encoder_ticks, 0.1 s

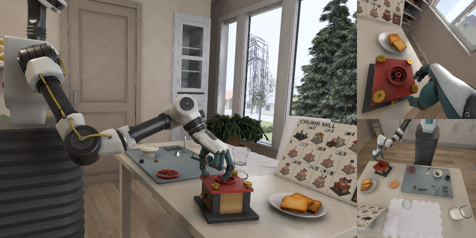R joints 21 36 92 8 -87 49, 496 -519 887, 0 0 -100, 61 -79 0, 47, tips 14 16 124, 24 77 125, 7 77 125, -10 40 66, -21 39 60. Torso joints 327. Base. Camera 68 -1126 1143, 44 89 -12, 90 -44 3
2293,2461,3097,2134,1059,2606,47,14,16,124,24,77,125,7,77,125,-10,40,66,-21,39,60,327,0,0,2048

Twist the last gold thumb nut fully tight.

2264,2483,3134,2199,1099,2540,47,14,16,124,24,77,125,7,77,125,-10,41,65,-21,39,59,327,0,0,2048
